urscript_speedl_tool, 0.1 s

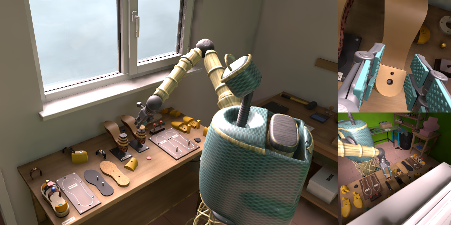R -107 962 1479, -35 85 39, 74 0 67, 39. Base. Camera 1151, 4 51 86, 100 -7 0

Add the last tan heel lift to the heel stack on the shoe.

speedl(in_tool([-0.003, 0.003, 0.020, 0.00, 0.00, 0.00]), a=5)
rq_move(188)
set_base([0.000, 0.000, 0.00])
